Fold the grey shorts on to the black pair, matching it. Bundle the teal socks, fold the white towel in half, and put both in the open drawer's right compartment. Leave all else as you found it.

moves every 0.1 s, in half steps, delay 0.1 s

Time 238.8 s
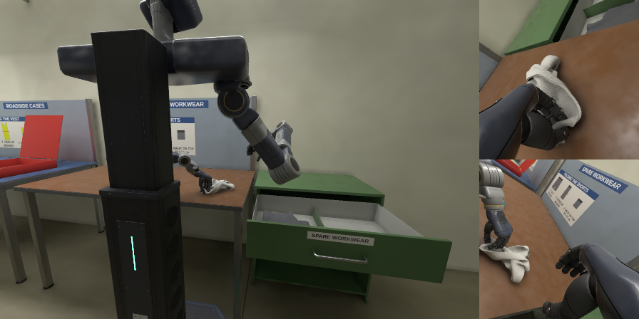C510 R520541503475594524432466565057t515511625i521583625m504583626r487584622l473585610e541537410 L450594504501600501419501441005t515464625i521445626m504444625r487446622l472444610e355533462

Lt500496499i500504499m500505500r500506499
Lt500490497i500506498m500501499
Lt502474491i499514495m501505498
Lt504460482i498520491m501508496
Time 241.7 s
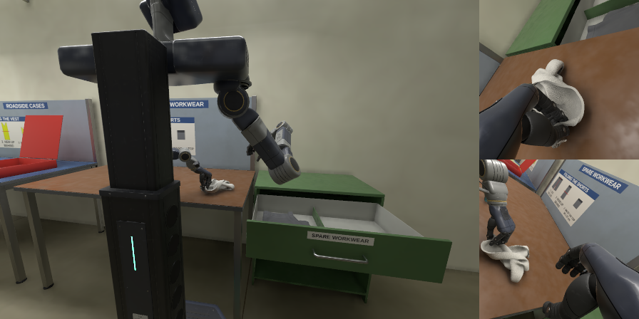C510 R520541504475594524432466565057t515511625i521583625m504583626r487584622l473585610e541537410 L450588504500600500419499441000t515463626i521447626m504448625r487453621l472451609e354531464

L501452504
L501452504500498500500e499480521
L502450506500496497500e500480518
L502452509500496497500
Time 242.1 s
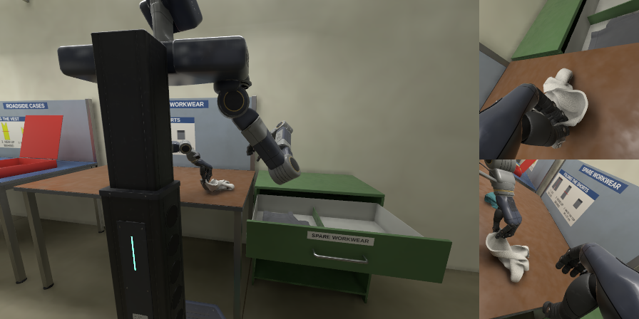C510 R520541503475594524432466565057t515511625i521583625m504583626r487584622l473585610e541537410 L451577506500600500420500440000t515463626i521447626m504448625r487453621l472451609e354528468

L500452510502494499500
L502452512503494497500
L502454512503496497500
L502454512503496497500
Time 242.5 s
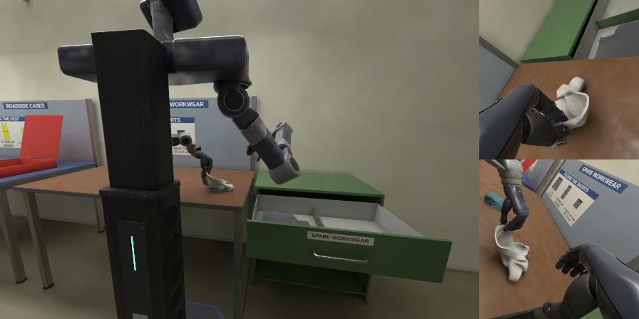C510 R520541503475594524432466565057t515511625i521583625m504583626r487584622l473585610e541537410 L451566508501600501422502437000t515463626i521447626m504448625r487453621l472451609e354525471

L503452513503496497500
L501452514503496497500e504478520
L501454514502494496500e504478520
L501454514
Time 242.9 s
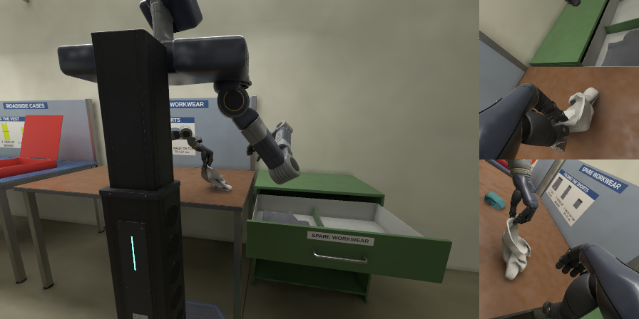C510 R520541503475594524432466565057t515511625i521583625m504583626r487584622l473585610e541537410 L452556511503600503424505435000t515463626i521447626m504448625r487453621l472451609e355521475

L502452512502496499500
L500452510503494497500
L499454508505494496500
L499454508503494497500
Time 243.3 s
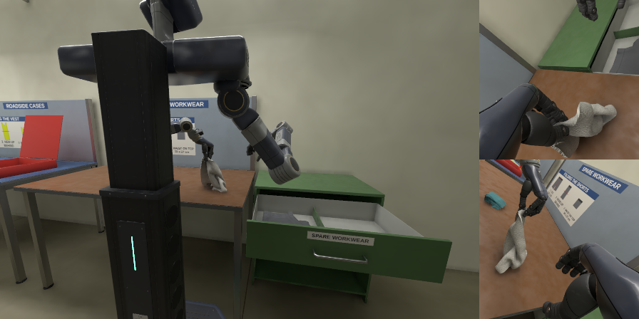C510 R520541503475594524432466565057t515511625i521583625m504583626r487584622l473585610e541537410 L453545515505600505428508432000t515463626i521447626m504447625r487453621l472451609e356516480

L496452508503494497500
L495452509505494496500e497476513
L492452509505494496500
L489454509503496497500
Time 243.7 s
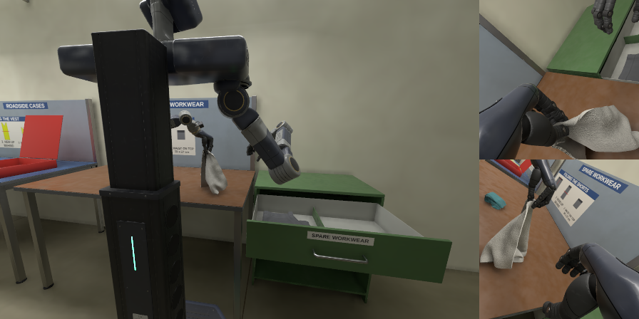C510 R520541503475594524432466565057t515511625i521583625m504583626r487584622l473585610e541537410 L453536517507599508431511429000t515463626i521447626m504447625r487453621l472451609e357513482

L489452509503496495500
L488452507505494496500
L486454509503494497500
L486452509505494496500
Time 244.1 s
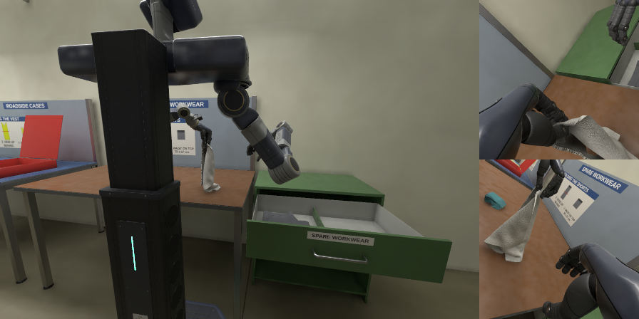C510 R520541503475594524432466565057t515511625i521583625m504583626r487584622l473585610e541537410 L450524520510599511434515426000t515462626i521447626m504447625r487453621l472451609e356508484

L485452507505494496500e491474508
L485454507503494497500
L487464506503496497500
L490476503503496497500
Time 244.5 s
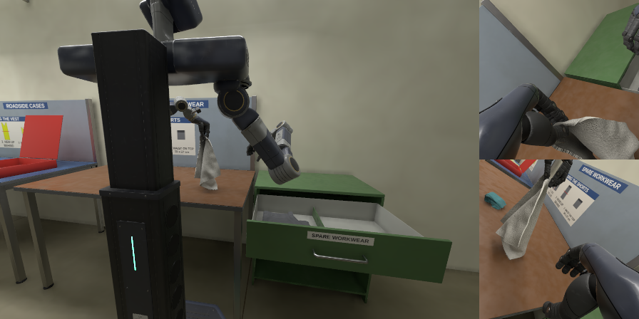C510 R520541503475594524432466565057t515511625i521583625m504583626r487584622l473585610e541537410 L448515522511598514437518424000t515462626i521447626m504447625r487453621l472451609e355503485

L493488501
L497494500500500500500
L499498498
hold
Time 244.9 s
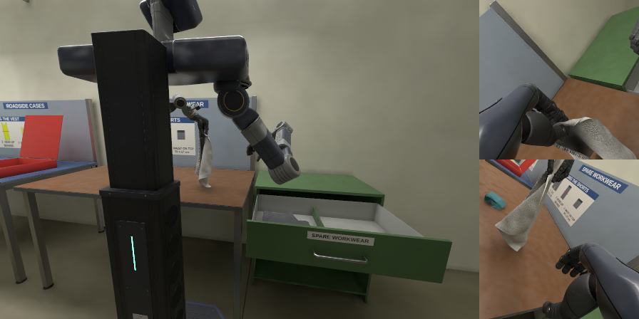C510 R520541503475594524432466565057t515511625i521583625m504583626r487584622l473585610e541537410 L446512523512598516439520423000t515462626i521447626m504447625r487453621l472451609e354502486

hold
hold
L497500497
hold
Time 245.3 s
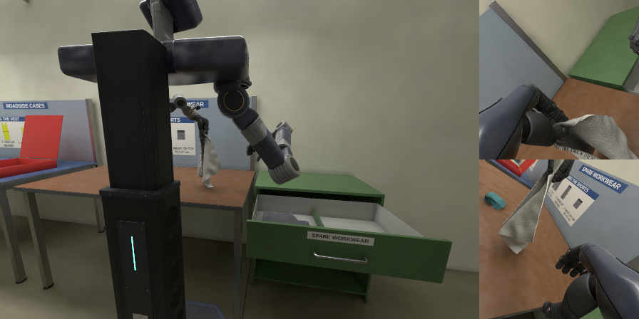C510 R520541503475594524432466565057t515511625i521583625m504583626r487584622l473585610e541537410 L446512523512598515439520424000t515462626i521447626m504447625r487453621l472451609e354502485

hold
hold
hold
hold
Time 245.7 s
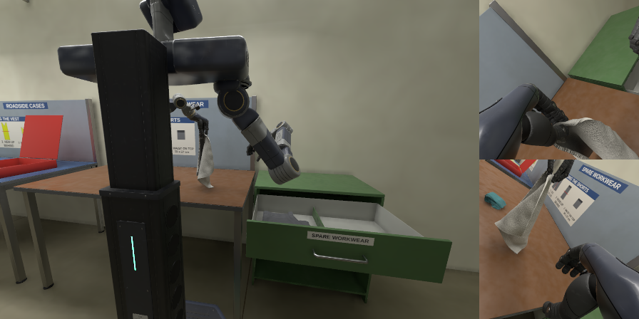C510 R520541503475594524432466565057t515511625i521583625m504583626r487584622l473585610e541537410 L446512523512598515439520424000t515462626i521447626m504447625r487453621l472451609e354502485

hold
hold
hold
hold
